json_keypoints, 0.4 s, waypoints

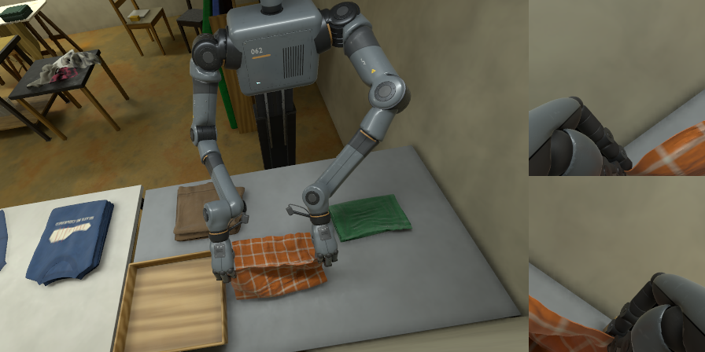R 665 -283 166, 25 -2 -97, 97 -9 25, 0, tips 14 47 122, 24 53 126, 6 54 126, -13 48 121. L 675 17 172, 26 1 -97, -97 -2 -26, 0, tips 13 -45 123, 24 -49 125, 6 -54 126, -13 -48 121. Base. Camera 873 -119 999, -57 0 -82, 16 98 -10
{"right": {"points": [635.8, -280.7, 282.7, 655.7, -282.6, 163.9, 675.0, -284.3, 168.9], "thumb": [14.3, 46.6, 122.4], "index": [23.9, 52.6, 125.6], "middle": [5.6, 53.6, 126.1], "ring": [-12.6, 47.5, 121.1]}, "left": {"points": [643.5, 15.2, 287.8, 665.1, 16.8, 169.3, 684.4, 17.1, 174.5], "thumb": [12.7, -44.5, 122.8], "index": [23.7, -49.4, 124.6], "middle": [5.6, -54.4, 126.4], "ring": [-12.6, -47.5, 121.4]}, "base": [0.0, 0.0, 0.000]}

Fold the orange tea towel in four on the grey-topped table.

{"right": {"points": [611.0, -284.0, 268.0, 630.5, -285.6, 149.1, 649.8, -287.3, 154.0], "thumb": [21.7, 78.0, 104.8], "index": [21.8, 27.5, 113.2], "middle": [5.6, 39.9, 119.2], "ring": [-12.2, 47.0, 120.9]}, "left": {"points": [614.0, 11.8, 270.5, 640.6, 13.1, 153.1, 659.7, 13.5, 159.1], "thumb": [22.2, -78.3, 104.2], "index": [21.9, -28.8, 114.3], "middle": [5.6, -40.3, 118.3], "ring": [-12.1, -47.5, 121.3]}, "base": [-0.2, 0.0, 0.001]}
